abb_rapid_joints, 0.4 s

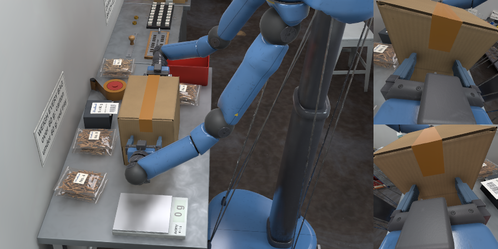R joints 23 21 46 68 -106 -117, 487 -175 959, 0 97 -22, 100 -1 -2, 94. L joints 19 20 47 70 -103 -115, 490 142 958, -1 -98 -22, -100 1 3, 94. Torso joints 829. Base. Camera 290 1410 2112, 3 -77 -64, -100 -6 2
T_ROB_R: MoveAbsJ [23.5,20.9,46.2,68.2,-105.6,-117.3], vmax, fine, tool0;
T_ROB_R: g_MoveTo 94.0;
T_ROB_L: MoveAbsJ [19.2,19.9,47.4,70.1,-102.9,-115.3], vmax, fine, tool0;
T_ROB_L: g_MoveTo 94.0;
Set_torso [828.8];
Set_base [0.0,0.0,0.0];

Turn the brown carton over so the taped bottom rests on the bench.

T_ROB_R: MoveAbsJ [22.9,16.8,52.7,78.8,-110.5,-80.3], vmax, fine, tool0;
T_ROB_L: MoveAbsJ [21.3,16.9,52.3,79.7,-109.0,-79.7], vmax, fine, tool0;
Set_base [0.1,-0.1,0.0];
